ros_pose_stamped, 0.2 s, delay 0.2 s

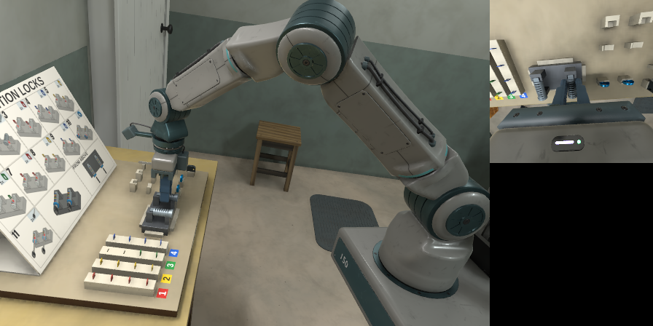R 549 -274 893, 0 0 -100, -21 -98 0, 17. Base. Camera 572 464 1390, -23 -85 -47, -97 19 14
pose: {position: {x: 0.5492, y: -0.2743, z: 0.8929}, orientation: {x: -0.994, y: 0.108, z: 0.000, w: 0.001}}
gripper: {position: 0.0165}
base: {forward: 0.0000, left: 0.0000, turn_left: 0.000}

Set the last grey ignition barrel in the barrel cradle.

pose: {position: {x: 0.5493, y: -0.2742, z: 0.8942}, orientation: {x: -0.994, y: 0.108, z: 0.000, w: 0.001}}
gripper: {position: 0.0285}
